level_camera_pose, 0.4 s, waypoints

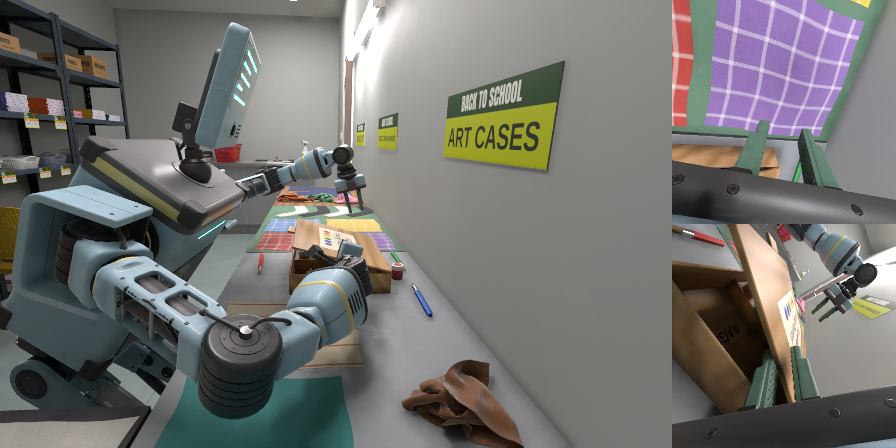R 17 296 862, -11 12 99, 28 -95 15, 17. L 80 255 1317, 25 97 2, 97 -25 7, 34. Base. Camera 398, 0 23 97, 100 -2 0
R504574466489512599528405515017 L520564579525597502597475507034 B500500500

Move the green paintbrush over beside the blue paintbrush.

R503577466490514599520403515016
